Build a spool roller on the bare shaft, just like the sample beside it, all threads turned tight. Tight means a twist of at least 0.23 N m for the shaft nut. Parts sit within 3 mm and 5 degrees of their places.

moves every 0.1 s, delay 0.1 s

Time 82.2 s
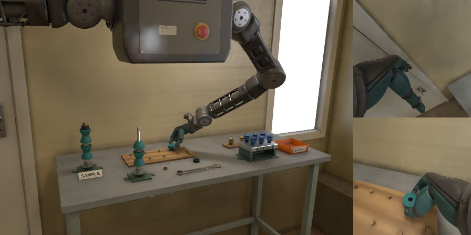C513 R498617601454587480460500592025t515519624i515574625m506543573r490541565e598524559 L349477547500600499540499408096t515512623i521394624m504394625r487393622e357475447

R500499500m500500497r500500497
R500493500t502518496i502483496m500500497r500500497
R499484499500499500500m500500497
R496475494500495500500m500500497r500500497
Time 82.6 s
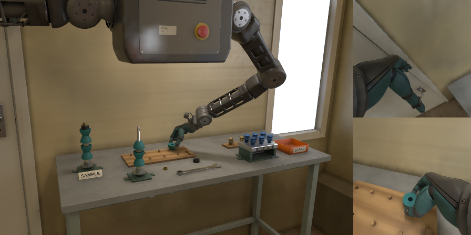C513 R498615601454587480460500592024t515520624i515573625m506543570r490541561e599524560 L349477547500600499540499408096t515512623i521394624m504394625r487393622e357475447

R492468485499491500500t501517497m500500497r500501497
R487464474500488500500
R483463465500486500500m500500497r500501497
R480465458499484500500
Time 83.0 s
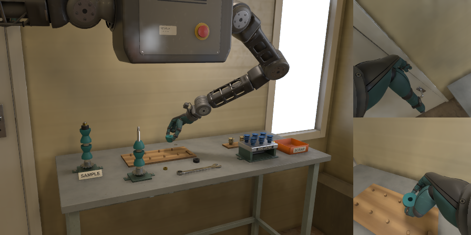C513 R494602594457587475449500586024t515520624i515573625m506544566r490542558e602515564 L349477547500600499540499408096t515512623i521394624m504394625r487393622e357475447

R479466458499484500500
R479467457500485500500m500501498r500501499e497486514
R479468455500485500500
R478469455499485500500
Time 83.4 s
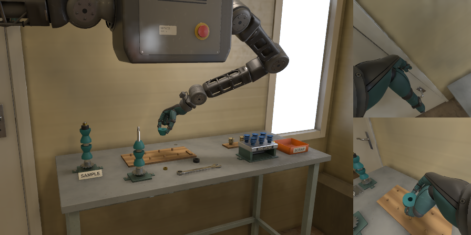C513 R486588576464587466432500573024t515520624i515573625m506544564r490542556e603509569 L349477547500600499540499408096t515512623i521394624m504394625r487393622e357475447

R478471455499484500500
R477471455499484501500
R478471455500485501500
R478470454500485500500
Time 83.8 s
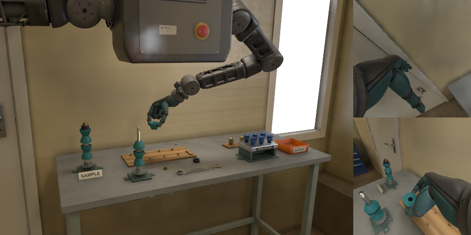C513 R476575555473587458416500554024t515520624i515573625m506545563r490543556e597509576 L349477547500600499540499408096t515512623i521394624m504394625r487393622e357475448

R479472455500485500500
R481475463499487500500
R486481471499490500500e478504513
R493489484500494500500
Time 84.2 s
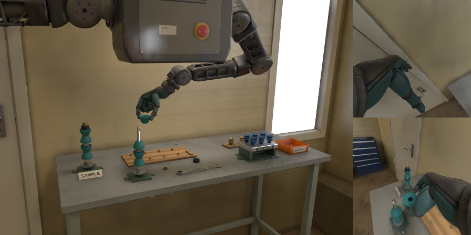C513 R469565539481587454408500538024t515520624i515573625m506545563r490543556e587512581 L349477547500600499540499408096t515512623i521394624m504394625r487393622e357475447

R497496494
hold
R500500500
R500500499
R496502490
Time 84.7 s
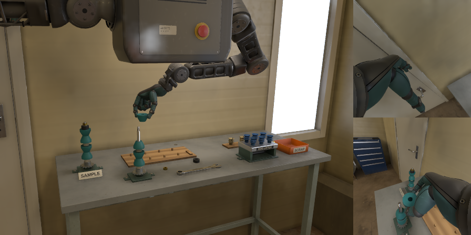C513 R469564537482587454407500536024t515520624i515573625m506545563r490543556e586512582 L349477547500600499540499408096t515512623i521394624m504394625r487393622e357475447

R492504480
R491507477
R493510482
R497512491
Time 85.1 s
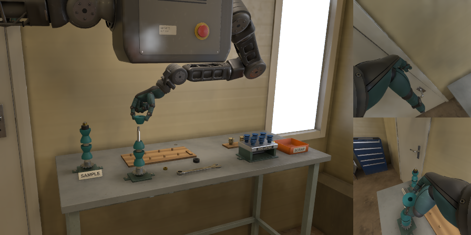C513 R466565531482587453407500536024t515520624i515573625m506545563r490543556e582517580 L349477547500600499540499408096t515512623i521394624m504394625r487393622e357475447

R499514497
R500515500
R500517500
R500521500
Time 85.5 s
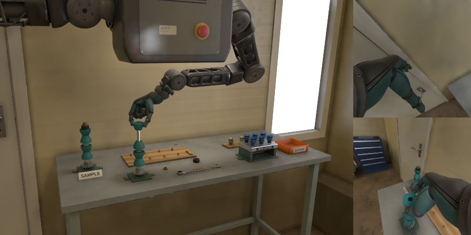C513 R465571529482587453407500536024t515520624i515573625m506545563r490543556e581521577 L349477547500600499540499408096t515512623i521394624m504394625r487393622e357475447

R501525500
R500522500
R500516500
R500508500
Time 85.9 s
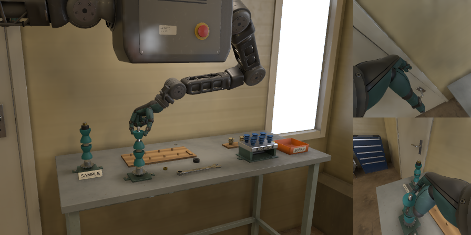C513 R465580529482587453407500536024t515520624i515573625m506545563r490543556e581523575 L349477547500600499540499408096t515512623i521394624m504394625r487393622e357475447

hold
hold
Rt502513498i501487498
Rt500504499i500496499
Rt500499500i500501500
